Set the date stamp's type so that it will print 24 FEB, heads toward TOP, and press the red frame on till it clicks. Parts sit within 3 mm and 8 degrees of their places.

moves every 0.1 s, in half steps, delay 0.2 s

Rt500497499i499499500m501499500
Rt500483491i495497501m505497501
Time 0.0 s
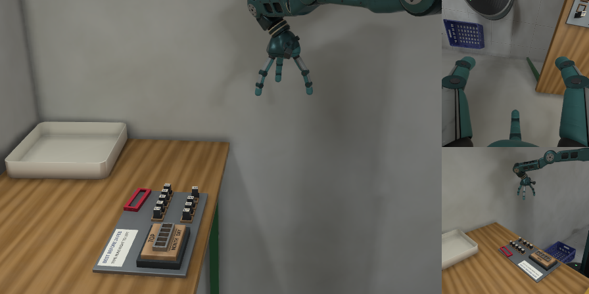C524 R544624634500600500411500546148t500416653i573542653m427542653e559546587

Rt500480488i485491505m515491505
Rt500481487i485491504m515491504
Rt500483487i485491503m515491503
Rt500490492i485491502m515491502
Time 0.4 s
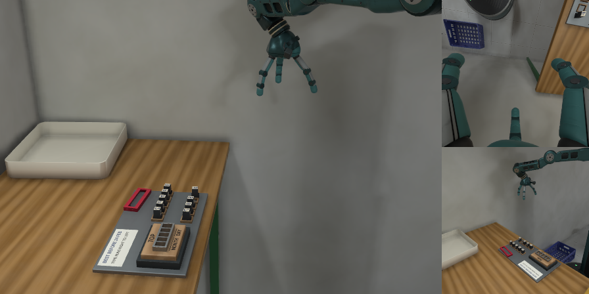C524 R544624634500600500411500546148t500399644i565537655m435537655e559546587

Rt500493494i485491501m515491501
Rt500496496i485491500m515491500
Ri485491499m515491499
Ri485491499m515491499
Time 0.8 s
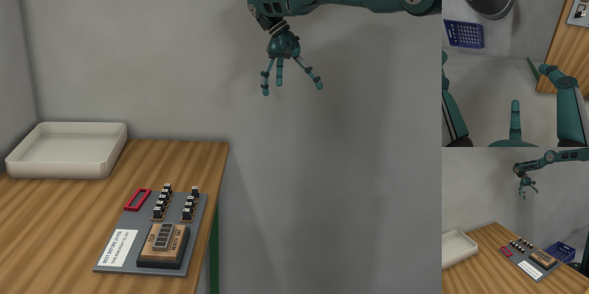C524 R544624634500600500411500546130t500386633i546527658m454527658e559546587

Ri488493498m512493498
Ri491495498m509495498
Ri494497498m506497498
Ri495497497m505497497
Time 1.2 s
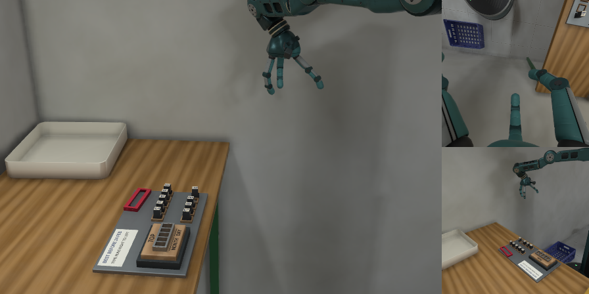C524 R544624634500600500411500546106t500385631i530517656m470517656e559546587

B504500499
B515500495
B530500491
B544499486
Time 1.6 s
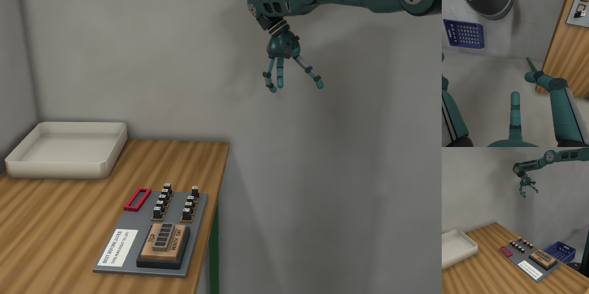C524 R544623634500600500411500547097t500385631i524514653m476514653e559546587

B554499483
B559499482
B560499483
B557499483
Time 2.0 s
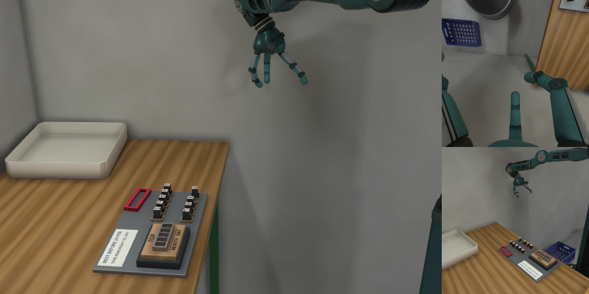C524 R532623647500600500414500550097t500385631i524514653m476514653e547546597

B549499485
B537500489
B523500494
B509500497
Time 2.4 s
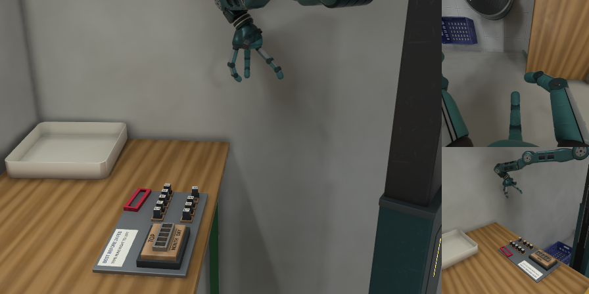C524 R519624662500600500416500555097t500385631i524514653m476514653e531546613

hold
hold
hold
hold
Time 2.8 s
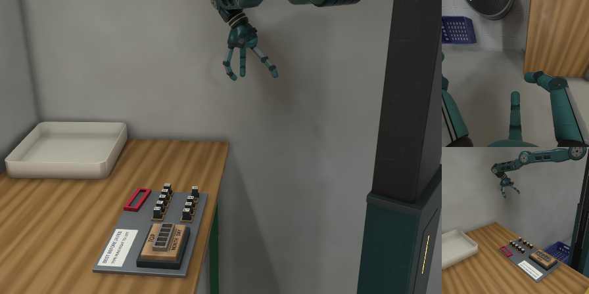C524 R517624665500600500417500555097t500385631i524514653m476514653e527546616

hold
R494504501500498500500
R495502497500496500500
R492504491498488500500
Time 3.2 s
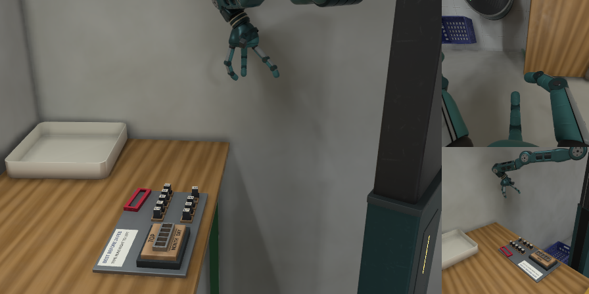C524 R517624665500600500417500555097t500385631i524514653m476514653e527546616

R482512489498478498500
R473518489498472498500
R480512492498482498500
hold
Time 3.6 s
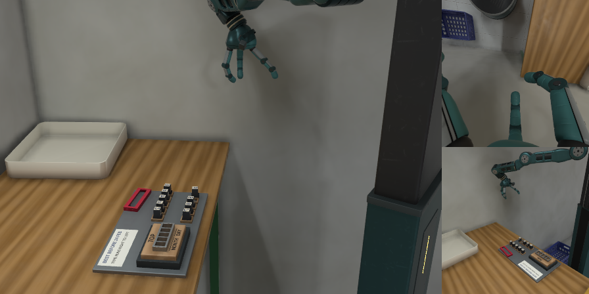C524 R514626663501600499411501545097t500385631i524514653m476514653e525547615

R500500500
hold
hold
hold
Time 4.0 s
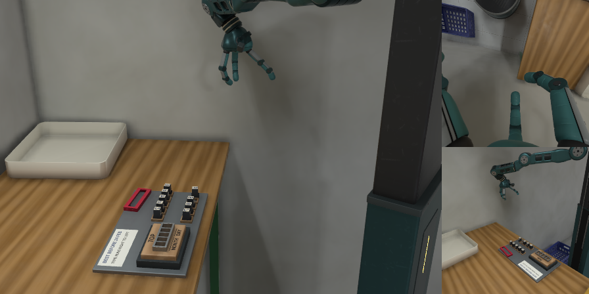C524 R512627662501600498408502540097t500385631i524514653m476514653e523549614

hold
hold
R496502501500498502500
R490506502501492504500
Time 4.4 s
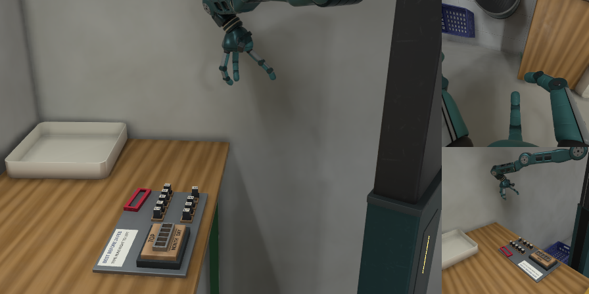C524 R512627662501600498408502540097t500385631i524514653m476514653e523549614

R484512501499488506500
R476518501500484508500
R469522500500478510500
R465526499498474513500e493542485
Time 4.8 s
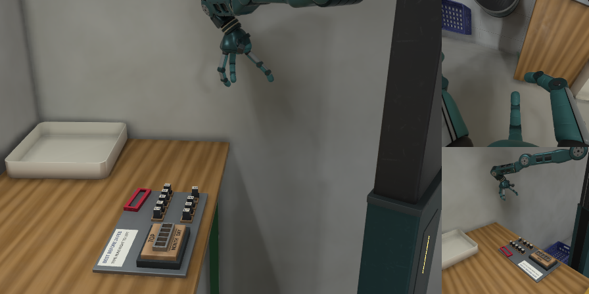C524 R510629662498600498406499534097t500385631i524514653m476514653e523550614

R460528495498470513500e496562478
R458530492499464515500e493562475
R457530490501460514500
R460532483501458514500
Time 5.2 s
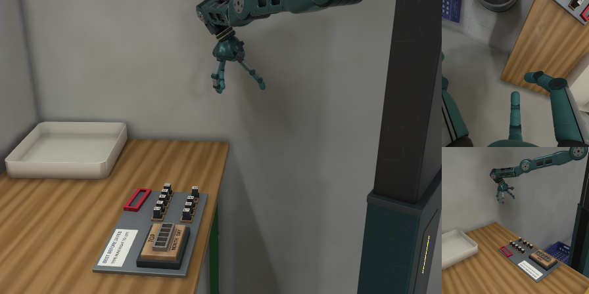C524 R502634662490599495402490514097t500385631i524514653m476514653e521559611

R461532477501454514500
R464530470502450512500
R469528467504448511500
R476526462504446509500
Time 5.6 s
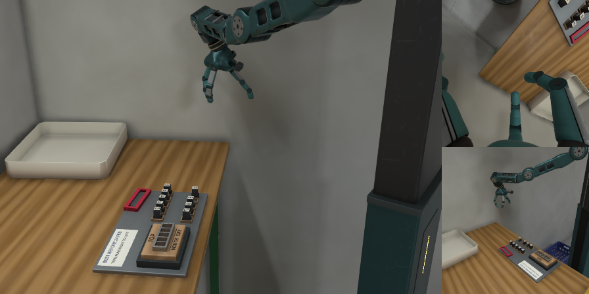C524 R493641658482598491404480482097t500385631i524514653m476514653e521573605

R481524457505446507500
R487520454507444505500
R495516452507446503500
R503512451508446500500
